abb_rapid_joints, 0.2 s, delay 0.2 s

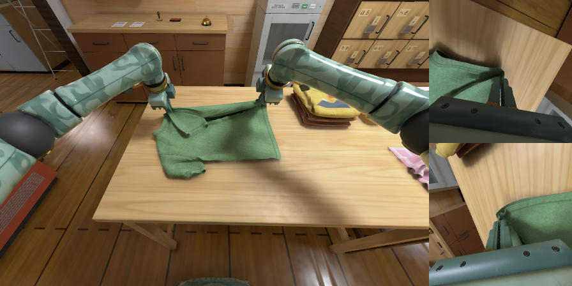R joints 97 31 -78 83 84 -89 -12, 712 -176 78, 53 1 -85, -85 1 -53, 3. L joints 92 26 -70 74 93 -103 -14, 694 174 47, 32 -1 -95, 95 0 32, 5. Torso joints 189. Base. Head 0 50. Camera 213 0 416, 64 0 -77, 0 -100 0
T_ROB_R: MoveAbsJ [97.0,31.4,-78.2,82.6,84.0,-89.4,-11.5], vmax, fine, tool0;
T_ROB_R: g_MoveTo 2.8;
T_ROB_L: MoveAbsJ [91.7,26.3,-70.0,74.2,93.4,-103.1,-14.3], vmax, fine, tool0;
T_ROB_L: g_MoveTo 4.7;
Set_torso [189.3];
Set_base [0.0,0.0,0.0];
Set_head [0.0,50.0];

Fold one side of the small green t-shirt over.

T_ROB_R: MoveAbsJ [94.3,25.4,-79.2,68.3,79.3,-79.9,-21.1], vmax, fine, tool0;
T_ROB_R: g_MoveTo 0.0;
T_ROB_L: MoveAbsJ [91.0,22.0,-69.5,64.3,90.6,-99.3,-20.8], vmax, fine, tool0;
T_ROB_L: g_MoveTo 6.3;
